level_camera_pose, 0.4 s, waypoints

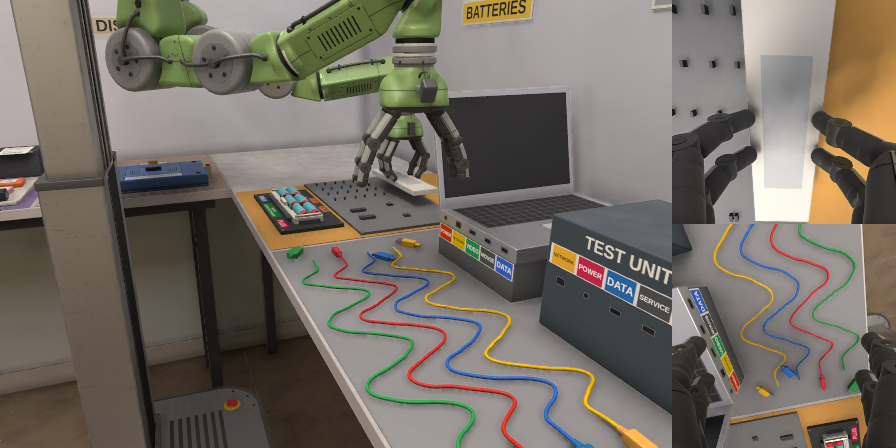R 106 171 720, 0 100 0, -99 0 -12, 126, tips 18 -74 147, 18 74 147, -18 74 147, -18 -74 147. L 167 301 1265, 1 100 0, 94 -1 33, 47, tips 18 30 146, 18 -32 146, -18 -32 146, -18 33 147. Base. Camera 356, 0 33 95, 100 1 0
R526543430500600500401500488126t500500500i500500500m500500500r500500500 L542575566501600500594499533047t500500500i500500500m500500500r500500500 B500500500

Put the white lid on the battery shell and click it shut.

L521574557499600499594501533032t500485496i500522494m500522494r500476494
